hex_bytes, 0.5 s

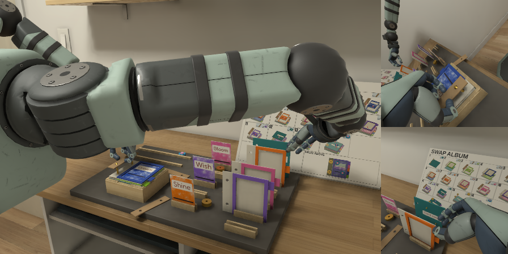R 249 332 771, -58 76 31, 47 0 88, 13, tips 13 27 104, 17 53 106, 3 52 105, -11 53 102. L -199 379 812, -4 100 -3, -87 -2 48, 10, tips 15 -23 91, 15 -53 92, 5 -37 54, -8 -36 48. Base. Camera 470, -1 33 94, 100 3 0

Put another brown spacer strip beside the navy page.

800800800800800800D5E8008008008008008008008008008008008007F17FA90C800800800FFF800800800800800800800800800800800800800800800
